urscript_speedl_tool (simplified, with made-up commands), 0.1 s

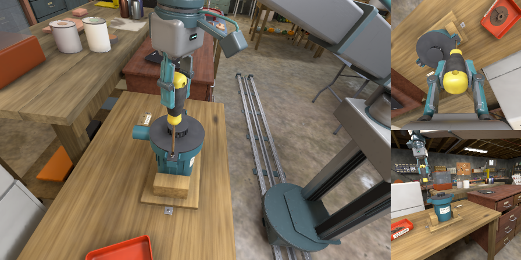R -15 201 305, 0 100 0, -57 0 -82, 34. Base. Camera 607, 8 69 72, 99 -11 0

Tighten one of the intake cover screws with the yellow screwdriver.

speedl(in_tool([0.000, 0.000, 0.000, 0.01, 0.00, 2.20]), a=5)
rq_move(255)
set_base([0.000, 0.000, 0.00])
